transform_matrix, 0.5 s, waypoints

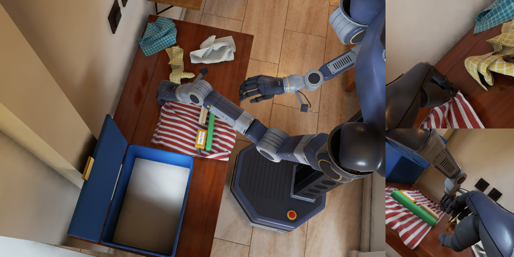R 310 -75 99, 61 19 -77, 73 23 64, 44, tips 15 18 124, 21 76 125, 4 76 125, -13 77 122, -28 79 109. L 620 -54 22, 17 -5 -98, -96 24 -17, 0, tips 14 -51 123, 22 -54 127, 3 -49 126, -13 -47 121, -27 -49 110. Base. Camera 402 538 1233, 7 -37 -93, -97 -23 2
right matrix: -0.304 0.730 0.613 0.310 0.953 0.234 0.194 -0.075 -0.002 0.642 -0.766 0.099; gripper: 0.044; thumb: 0.015 0.018 0.124; index: 0.021 0.076 0.125; middle: 0.004 0.076 0.125; ring: -0.013 0.077 0.122; little: -0.028 0.079 0.109
left matrix: -0.243 -0.955 0.168 0.620 -0.970 0.239 -0.046 -0.054 0.004 -0.175 -0.985 0.022; gripper: 0.000; thumb: 0.014 -0.051 0.123; index: 0.022 -0.054 0.127; middle: 0.003 -0.049 0.126; ring: -0.013 -0.047 0.121; little: -0.027 -0.049 0.110
base: 0.000 0.000 0.000

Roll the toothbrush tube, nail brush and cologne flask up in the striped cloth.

right matrix: -0.303 0.729 0.613 0.310 0.953 0.234 0.194 -0.075 -0.002 0.643 -0.766 0.099; thumb: 0.015 0.017 0.124; little: -0.027 0.079 0.109
left matrix: -0.243 -0.955 0.169 0.633 -0.970 0.238 -0.046 -0.059 0.004 -0.175 -0.985 0.024; gripper: 0.045; thumb: 0.016 -0.014 0.124; index: 0.021 -0.078 0.125; middle: 0.004 -0.075 0.125; ring: -0.013 -0.077 0.121; little: -0.027 -0.078 0.110
